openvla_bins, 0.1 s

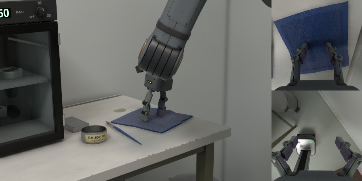R 670 -73 1572, 2 97 24, 100 1 -10, 106. L 56 76 1467, -13 91 39, 72 -18 67, 56. Camera 1213, -2 -97 -24

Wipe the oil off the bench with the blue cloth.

128 128 128 128 128 128 255 129 128 128 128 128 128 111
